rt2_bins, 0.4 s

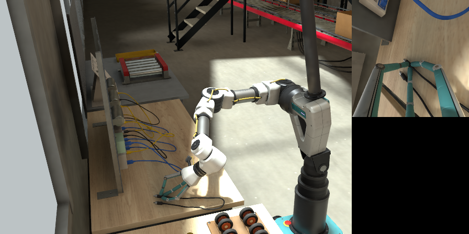R 754 75 14, 67 -33 -67, -60 29 -74, 6, tips 0 -11 199, 8 3 200, -8 3 200. Base. Camera 933 1355 986, -18 -89 -43, -97 23 -7

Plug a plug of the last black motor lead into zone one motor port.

0 103 115 169 121 111 136 255 128 128 128 128 128 128 128 128 128 128 128 128
